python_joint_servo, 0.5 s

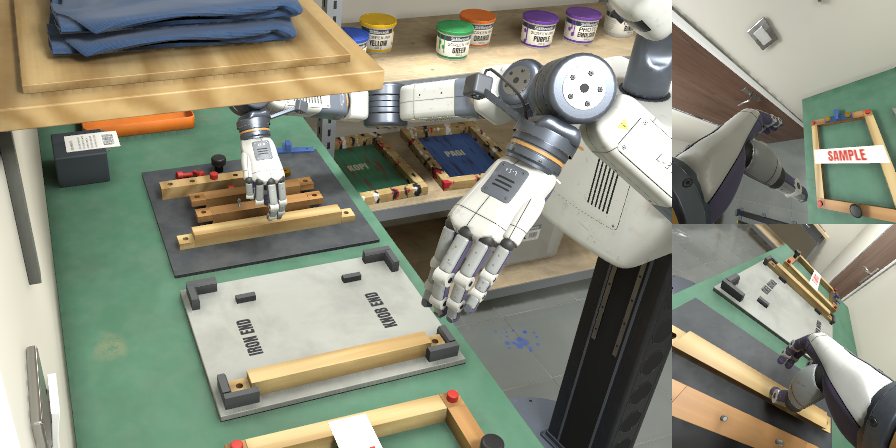R joints 37 60 -18 78 98 -96 -74, 506 -434 77, 0 1 -100, 18 98 1, 38, tips 15 21 124, 23 73 125, 6 74 125, -10 40 66, -21 39 60. L joints 110 41 -71 84 71 -102 50, 611 254 412, 0 0 -100, -97 -24 0, 96, tips 15 12 123, 21 -106 124, 4 -106 125, -13 -107 122, -28 -104 102. Torso joints 628. Base. Camera 1096 750 924, -44 -70 -56, -86 50 5
right.servo_j([0.638, 1.042, -0.317, 1.362, 1.715, -1.684, -1.293])
right.gripper.move(0.038)
right.move_thumb(0.015, 0.021, 0.124)
right.move_index(0.023, 0.073, 0.125)
right.move_middle(0.006, 0.074, 0.125)
right.move_ring(-0.010, 0.040, 0.066)
right.move_little(-0.021, 0.039, 0.060)
left.servo_j([1.925, 0.719, -1.238, 1.466, 1.236, -1.780, 0.874])
left.gripper.move(0.096)
left.move_thumb(0.015, 0.012, 0.123)
left.move_index(0.021, -0.106, 0.124)
left.move_middle(0.004, -0.106, 0.125)
left.move_ring(-0.013, -0.107, 0.122)
left.move_little(-0.028, -0.104, 0.102)
torso.move(0.628)
base.move(0.000, 0.000, 0.000)

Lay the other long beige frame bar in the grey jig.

right.servo_j([0.622, 1.046, -0.316, 1.320, 1.709, -1.683, -1.346])
right.move_ring(-0.010, 0.040, 0.067)
